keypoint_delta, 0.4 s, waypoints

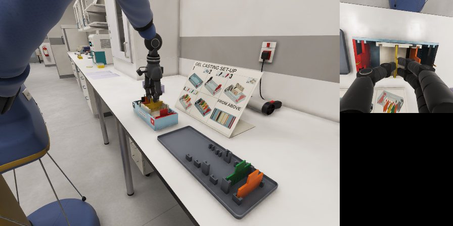R -84 281 791, -5 100 9, -54 -10 84, 0, tips 0 -11 176, 15 10 178, -15 10 178. Base. Camera 397, 0 42 91, 100 1 0

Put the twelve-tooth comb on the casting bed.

R500507501t500517492i500485493m500485493 B500500500
